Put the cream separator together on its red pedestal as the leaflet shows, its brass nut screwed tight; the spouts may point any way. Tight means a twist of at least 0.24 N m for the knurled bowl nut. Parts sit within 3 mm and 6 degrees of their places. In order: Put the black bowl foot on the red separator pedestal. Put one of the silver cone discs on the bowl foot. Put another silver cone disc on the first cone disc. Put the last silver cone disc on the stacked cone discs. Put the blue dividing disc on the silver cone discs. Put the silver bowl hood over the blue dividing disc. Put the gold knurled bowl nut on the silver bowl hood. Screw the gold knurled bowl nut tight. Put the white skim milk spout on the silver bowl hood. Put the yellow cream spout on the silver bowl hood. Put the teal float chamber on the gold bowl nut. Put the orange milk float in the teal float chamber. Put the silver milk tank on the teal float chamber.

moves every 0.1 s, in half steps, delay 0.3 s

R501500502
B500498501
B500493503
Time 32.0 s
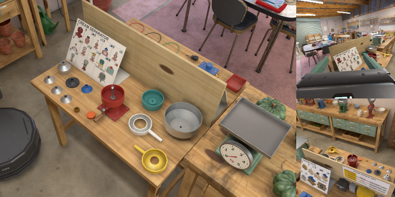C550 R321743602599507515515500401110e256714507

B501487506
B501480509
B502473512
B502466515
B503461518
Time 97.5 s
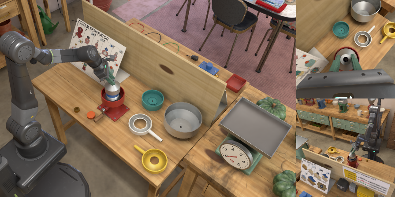C550 R472803525549587506511500401033e387700471

R498530499
R499522498
R499514498
hold
hold
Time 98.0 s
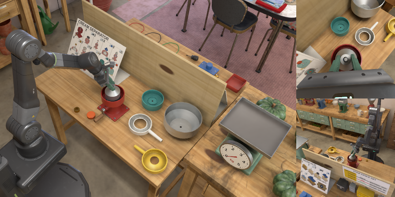C550 R472813525549587506511500401033e391702477

hold
R498500499500500500519
hold
hold
hold
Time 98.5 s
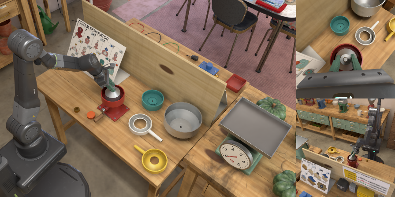C550 R472815525549587506511500401033e392703478

hold
hold
hold
R498488499
R491480498
R472486498499496504500
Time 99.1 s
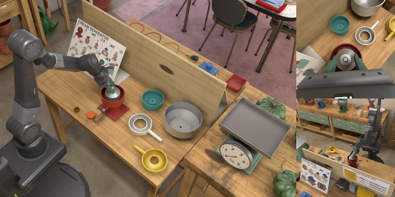C550 R472815525549587506511500401052e392703478

R451500495499492511508
R426516494497488520500
R409528493495484524500
R398536492493480527500
R395540490494480529500
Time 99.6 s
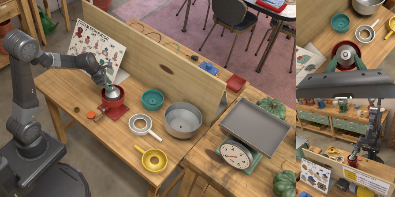C550 R464814525544590507515500401056e387701473

R397544490492480529500
R400550491491480527500
R406560492491482526500
R414568491492484523500
R427580492493486519500
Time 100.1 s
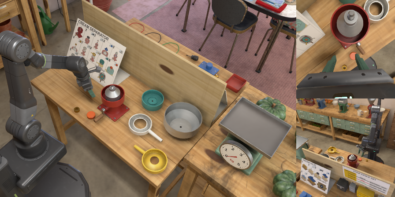C550 R437824522520598506532500405060e382700473

R442584494494490514500
R463578496495494512500
R480566497498496507500
R493546498
R498526499
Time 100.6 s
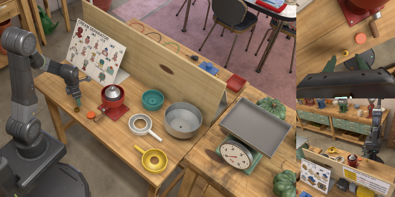C550 R419842521504600501543500410060e385704485

R499510498
hold
hold
hold
hold
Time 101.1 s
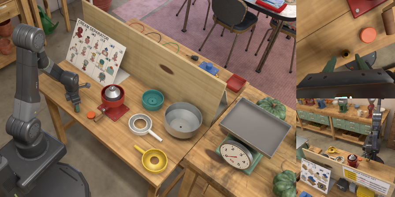C550 R416853520501600500545500411060e389709497

R499510498500500500492
R499522498
R502528499
R502526499
R499520498
R499514498
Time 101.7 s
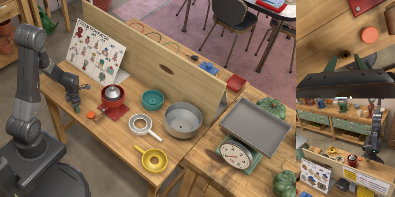C550 R416857520500600500545500411052e390711499

R499506498
hold
hold
R499500498500500500470
hold
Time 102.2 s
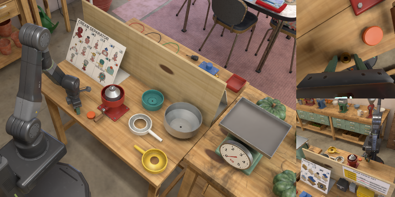C550 R417861520500600500545500411052e392714505

R500500500
hold
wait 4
R500482500
R502460499
R508434500
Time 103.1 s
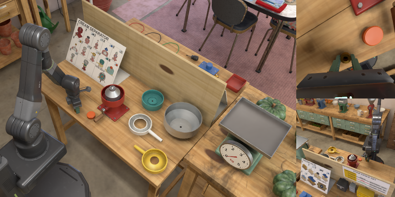C550 R417861520500600500545500411033e393714505

R516414499
R532402501500498500500
R544400502
R559406504
R568414505498498501500
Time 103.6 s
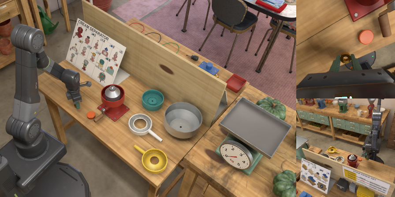C550 R419848521500600500545500411033e388707491

R577422507498496501500
R583428507500496500500
R590436508
R592440509499496498500
R594444508
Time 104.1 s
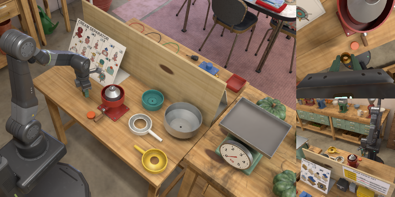C550 R435823522500600500547500412033e386701475

R593448507500496500500
R583464505
R566482506499498498500
R540498503
R517508501
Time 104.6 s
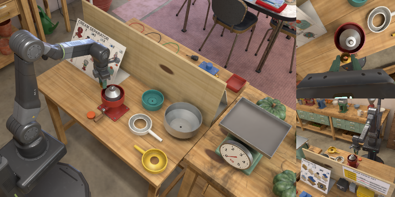C550 R460807524500600500550500413033e395703477

hold
R498502499
hold
hold
hold
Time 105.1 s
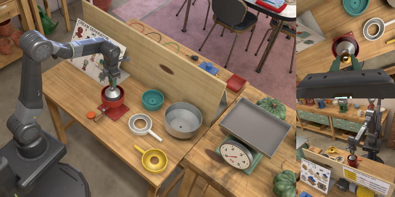C550 R470807525500600500551500414033e401706480

R499506498
R499514496
R497518497
R498516499
R498512501
R498510499
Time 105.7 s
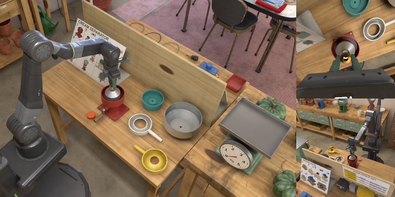C550 R470809525500600500551500414033e402706481

hold
hold
R500502500500546500500
R500502500500592500500
R500502500502610499500
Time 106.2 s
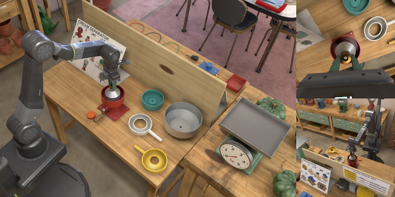C550 R470811525500600500551500414033e402707482

R500500500502612499500
R500500500500612500500
R500500500500612500500
R500500500502612499500
R499500498500612500500
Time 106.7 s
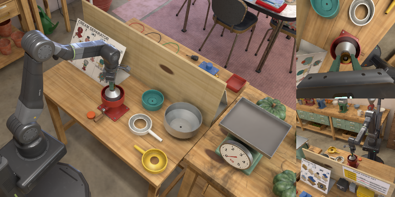C550 R470811525500600500469500405033e402707482

R499500498500612500500
R499500498500610500500
R499500498500610500500
R499500498500612500500
R499500498500612500500
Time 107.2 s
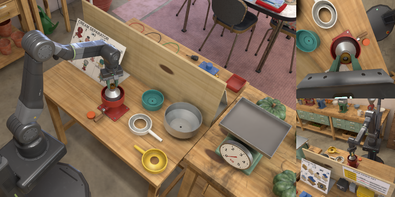C550 R470812525500600500405500469033e403707482

R498500499500610500500
R498500499500610500500
R498500499500610500500
R499500498500612500500
R499500498500612500500
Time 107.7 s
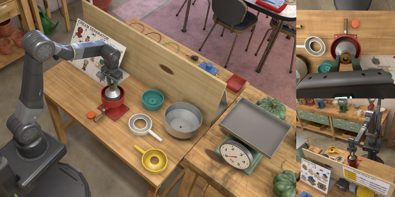C550 R470812525500600500432500573033e403707482

R499500498500610500500
R498500501500610500500
R498500501500612500500
R498500501500612500500
R498500501500610500500
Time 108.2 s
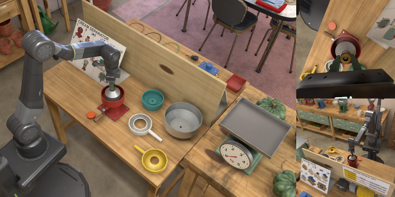C550 R470812525500600500519500598033e403707482

R500498500500610500500
R500498500500612500500
R500498500500612500500
R500498500500610500500
R500500500500602500511
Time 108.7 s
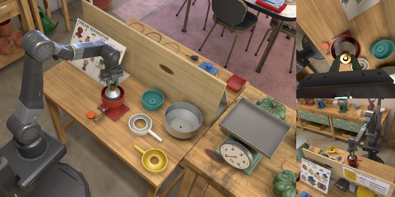C550 R470812525500600500594500533033e402707482

R500498500500566500500
hold
hold
R498500499500492500500
R498500499500454500500
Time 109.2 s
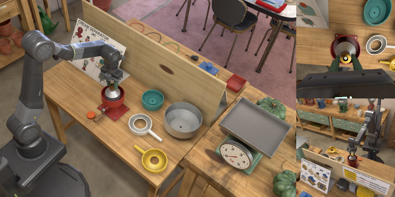C550 R470812525500600500585500447044e403707482

R498498499500412500500
R498498499500392500500
R498498499500388500500
R498498499500388500500
R498498499500390500500
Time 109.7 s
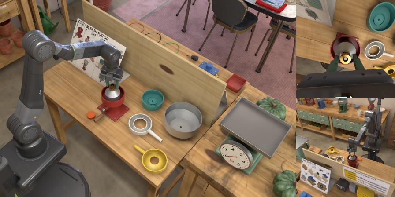C550 R470812525500600500597500476044e403707482

R499498498500390500500
R499500498500388500500
R498500499500388500500
R498498499500388500500
R498498501500388500500
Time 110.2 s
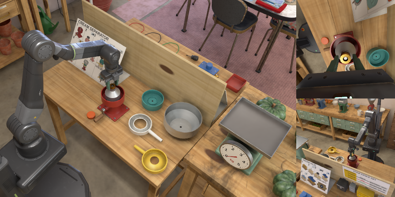C550 R470812525500600500569500572044e402707482

R500498500500390500500
R498498499500390500500
R498498499500388500500
R498498499500388500500
R499500498500390500500
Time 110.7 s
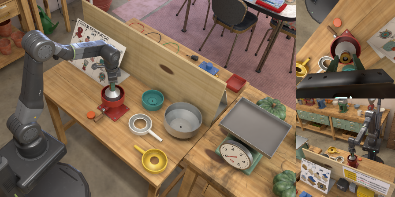C550 R470812525500600500472500596044e403707482

R499500498500390500500
R498498499500388500500
R498498499500388500500
R498498499500388500500
R498498499499390498500
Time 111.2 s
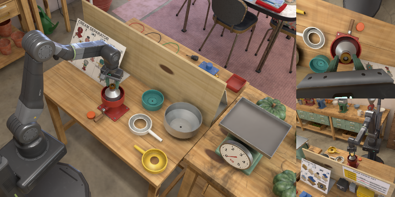C550 R471812525500600500401500514044e403707482

R498498499499390498500
R498500499500388500500
R499500498500388500500
R499498498500390500500
R498498499500390500500
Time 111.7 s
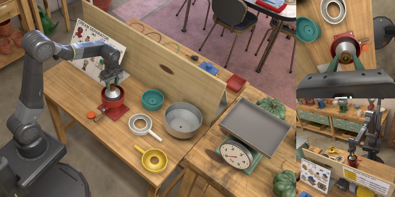C550 R470812525500600500430500429044e402707482

R498498501500388500500
R498498501500396500500
R499498498500436500500
R499498498502476499500
hold
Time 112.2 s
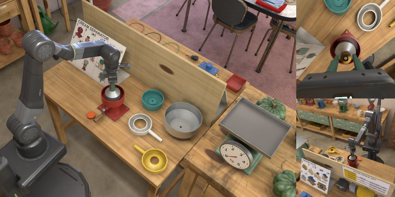C550 R470812525500600500527500404044e403707482

R498500499500500500479
hold
R498498499
hold
hold
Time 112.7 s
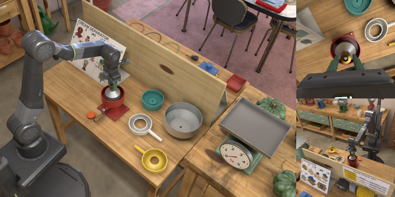C550 R471812525500600500554500416044e403707482

hold
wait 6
R497496497500548500500
R497496497500594500500
R498496499500610500500
R498496499500610500500
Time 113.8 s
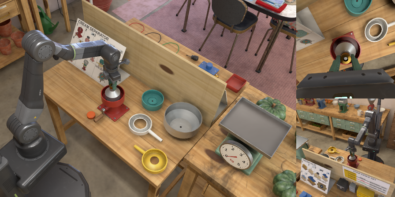C550 R470812525500600500554500416033e403707482

R498496499500612500500
R498496499500612500500
R498496499500612500500
R498496499500612500500
R498496499500610500500
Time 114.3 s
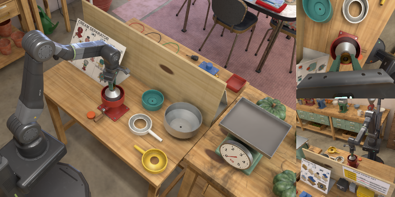C550 R470812525500600500461500408033e403707482

R498496501500610500500
R498496501500612500500
R498496501500612500500
R498496501500612500500
R498496501500612500500
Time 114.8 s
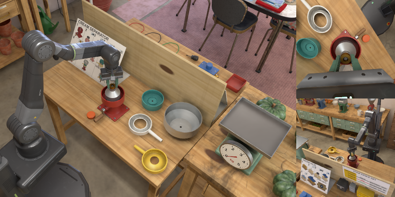C550 R470812525500600500401500487033e403707482

R498496501500610500500
R500496500500610500500
R500496500500612500500
R500496500500612500500
R499496498499612498500
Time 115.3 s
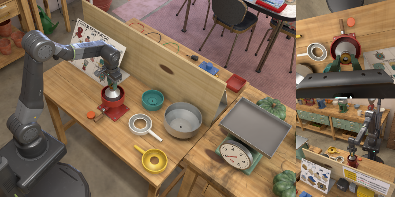C550 R470812525500600500439500579033e403707482

R499496498499612498500
R499496498500612500500
R499496498500610500500
R499496498500610500500
R499496498500612500500
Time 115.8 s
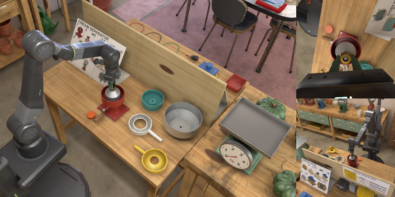C550 R470812525500600500538500592033e402707482

R499496498500612500500
R499496498500612500500
R499496496500612500500
R497496497500604500511
R497496497500564500500
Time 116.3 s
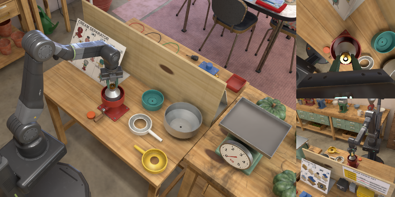C550 R470812525500600500600500503033e403707482

R497496497500524500500
hold
R498500501500492500500
R498500501500452500500
R498500499500412500500
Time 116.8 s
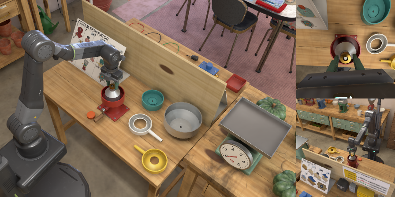C550 R470812525500600500584500445044e402707482

R498498499500392500500
R499498498500388500500
R499498498500388500500
R498500499500390500500
R498500499500390500500
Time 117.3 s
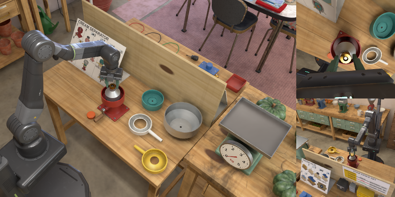C550 R470812525500600500600500497044e402707482

R498498499500388500500
R498498499500388500500
R498498501500388500500
R498498501500388500500
R499498498500390500500
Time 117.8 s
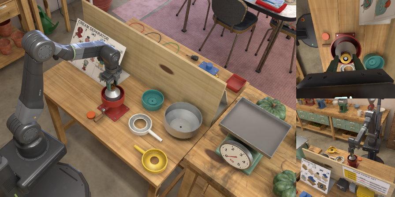C550 R470812525500600500553500585044e403707482

R499498498500390500500
R498498499500388500500
R498500499500388500500
R498500499500390500500
R498498499500390500500
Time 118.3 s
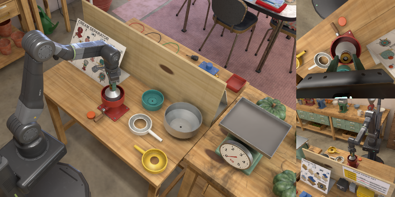C550 R470812525500600500453500588044e403707482

R498498499500388500500
R499498498500388500500
R499498498500388500500
R498498499502390499500
R498498499502390499500
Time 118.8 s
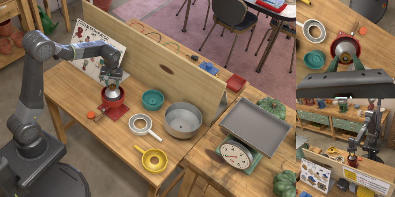C550 R470812525500600500400500504044e403707482

R498498499499388498500
R499498498499388498500
R498500499500388500500
R498498499500390500500
R498498501500390500500
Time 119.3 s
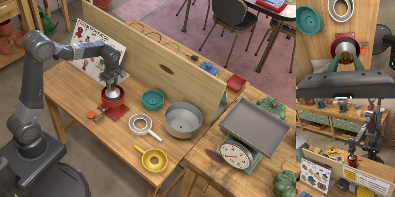C550 R470812525500600500456500410044e402707482

R500498500500396500500
R499500498500434500500
hold
R498498499
R498498499502500499479
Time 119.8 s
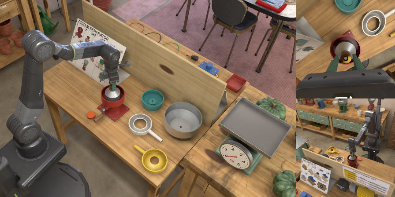C550 R470812525500600500544500410044e403707482

hold
hold
hold
hold
hold
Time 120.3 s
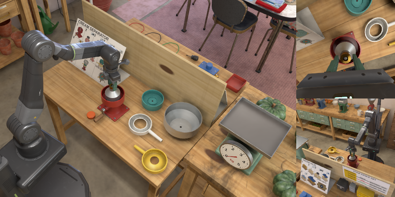C550 R470812525500600500553500415034e402707482

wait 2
R499498498500546500500
R499498498500594500500
R499498498500610500500
R499498498500610500500
R499498498500612500500
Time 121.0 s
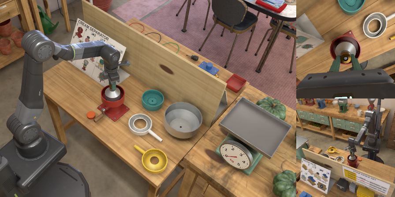C550 R470812525500600500532500405033e402707482

R499498498500612500500
R499498498500612500500
R499498498500612500500
R499498498500612500500
R499498498500610500500
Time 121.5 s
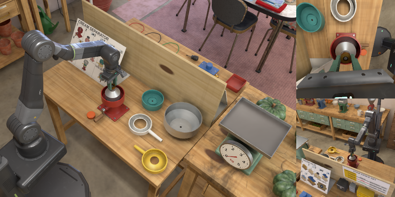C550 R470812525500600500427500432033e402707482

R499498498500610500500
R498498499500612500500
R498498499500612500500
R498498499500612500500
R497498497500612500500
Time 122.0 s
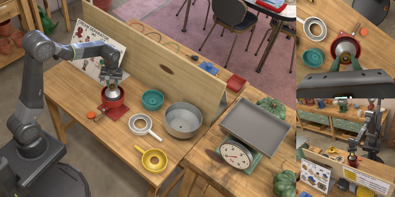C550 R470812525500600500402500518033e403707482

R498498499500612500500
R498498499500610500500
R498498499500610500500
R498498499500612500500
R498498499500612500500
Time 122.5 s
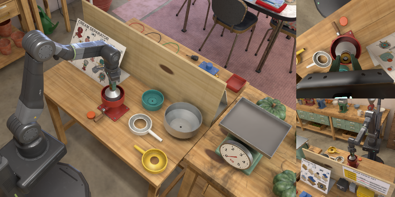C550 R470812525500600500477500597033e403707482

R498498499500612500500
R498498499500612500500
R498498499500612500500
R498498499500610500500
R498498499500610500500
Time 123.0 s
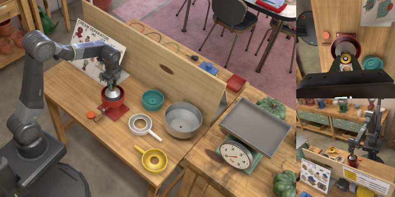C550 R470812525500600500565500576033e403707482

R498498499500612500500
R498498501500612500500
R498498501500604500511
R498498501500564500500
R498498501500524500500
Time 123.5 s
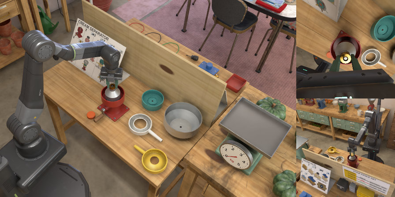C550 R470812525500600500596500472033e403707482

hold
R499498498500492500500
R499498498500452500500
R498500499500412500500
R498500499500392500500
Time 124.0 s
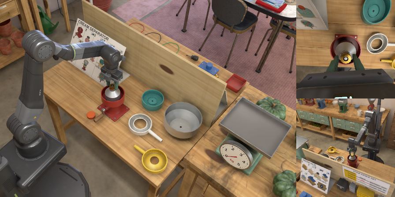C550 R470812525500600500584500446044e403707482

R498498499500388500500
R498498499500388500500
R498498499500390500500
R499498498500390500500
R499498498500388500500
